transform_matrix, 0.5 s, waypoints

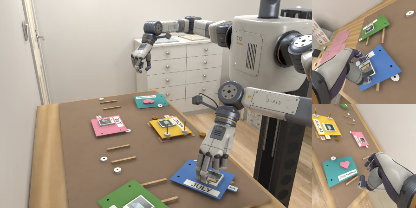R 440 -350 147, 0 0 -100, 83 56 0, 19, tips 17 23 106, 17 71 108, 6 44 74, -10 40 66, -22 39 60. L 463 321 43, -1 0 -100, -81 -59 0, 59, tips 15 -10 124, 24 -84 125, 6 -84 125, -10 -40 66, -21 -39 60. Base. Camera 815 876 518, -31 -87 -39, -94 34 -2
right matrix: -0.564 0.826 0.000 0.440 0.826 0.564 0.001 -0.350 0.001 0.001 -1.000 0.147; gripper: 0.019; thumb: 0.017 0.023 0.106; index: 0.017 0.071 0.108; middle: 0.006 0.044 0.074; ring: -0.010 0.040 0.066; little: -0.022 0.039 0.060
left matrix: 0.589 -0.808 -0.007 0.463 -0.808 -0.589 0.003 0.321 -0.007 0.004 -1.000 0.043; gripper: 0.059; thumb: 0.015 -0.010 0.124; index: 0.024 -0.084 0.125; middle: 0.006 -0.084 0.125; ring: -0.010 -0.040 0.066; little: -0.021 -0.039 0.060
base: 0.000 0.000 0.000

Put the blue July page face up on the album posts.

right matrix: -0.564 0.826 0.000 0.440 0.826 0.564 0.002 -0.350 0.001 0.001 -1.000 0.147; gripper: 0.020; ring: -0.010 0.040 0.065; little: -0.021 0.039 0.060
left matrix: 0.589 -0.808 -0.007 0.463 -0.808 -0.589 0.004 0.321 -0.007 0.003 -1.000 0.037; gripper: 0.050; thumb: 0.015 -0.015 0.124; index: 0.024 -0.079 0.125; middle: 0.006 -0.079 0.125
